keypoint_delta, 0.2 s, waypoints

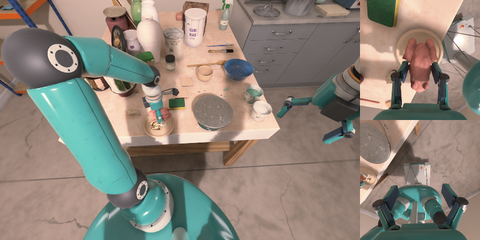R 303 312 180, 0 100 0, 75 0 -66, 96. L -105 567 391, -1 100 1, 35 1 -94, 55. Camera 668, 0 84 54, 100 0 0

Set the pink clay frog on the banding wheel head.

R500500500 L552494502499500507506501490
